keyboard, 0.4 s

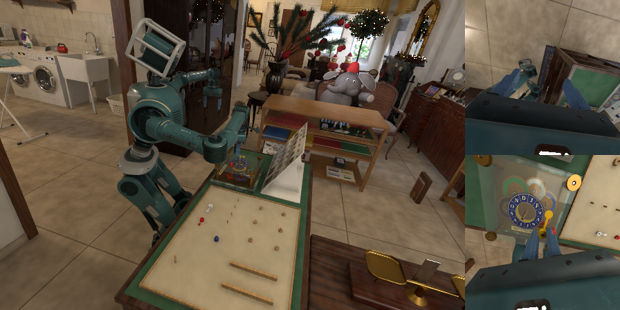R 67 546 1042, -2 100 0, 15 0 -99, 16. L -92 474 1522, 0 100 0, 95 0 -31, 86. Base. Camera 714, 4 47 88, 100 -9 0

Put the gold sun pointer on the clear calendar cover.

R> d20 f8 w36 q13 x16
